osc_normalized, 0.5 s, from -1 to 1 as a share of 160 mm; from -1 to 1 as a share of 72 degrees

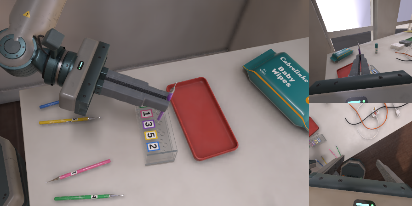R 662 -78 1070, 0 0 -100, 0 -100 0, 128. L 680 289 939, 96 20 -19, 21 -98 3, 6. Camera 755 -4 1432, -15 49 -86, 91 40 7

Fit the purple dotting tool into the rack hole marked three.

[0.000, 0.000, 0.000, 0.000, 0.000, 0.000, -1.00, -0.015, -0.001, -0.026, 0.021, -0.050, -0.018, 1.00]
